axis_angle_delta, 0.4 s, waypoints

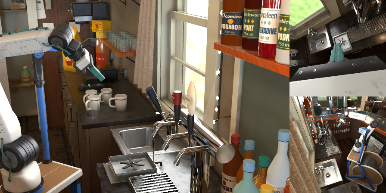R 576 125 1365, 41 50 -76, 62 -77 -17, 0. Camera 1409 -1040 1739, -46 84 -30, 88 48 -1

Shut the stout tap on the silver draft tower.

position: 13.6 -2.3 -5.6; rotation: 0.34 -0.93 0.17 16.9
